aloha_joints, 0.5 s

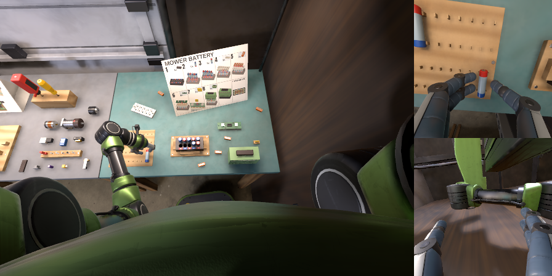R joints 0 -60 99 2 109 0, 0 -226 1275, -13 -2 99, -99 3 -13, 126, tips 0 -75 146, 12 74 147, -12 74 147. L joints 19 -5 94 38 -103 71, 408 261 912, 1 -1 -100, -8 -100 1, 25, tips 0 22 145, 12 -20 147, -12 -20 147. Torso joints 814. Base. Head -7 68. Camera 87 -6 1794, 37 -4 -93, -12 -99 0
[0.325, -0.081, 1.634, 0.663, -1.806, 1.238, 0.20, 0.000, 0.022, 0.145, 0.012, -0.020, 0.147, -0.012, -0.020, 0.147, 0.000, -1.046, 1.720, 0.032, 1.901, 0.003, 1.00, 0.000, -0.075, 0.146, 0.012, 0.074, 0.147, -0.012, 0.074, 0.147, 0.814, 0.000, 0.000, 0.000, -0.120, 1.191]

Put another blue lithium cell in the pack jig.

[0.319, -0.074, 1.613, 0.657, -1.798, 1.242, 0.20, 0.000, 0.022, 0.146, 0.012, -0.020, 0.147, -0.012, -0.020, 0.146, 0.000, -1.046, 1.720, 0.033, 1.900, 0.003, 1.00, 0.000, -0.075, 0.146, 0.012, 0.074, 0.147, -0.012, 0.074, 0.147, 0.814, 0.000, 0.000, 0.000, -0.121, 1.189]
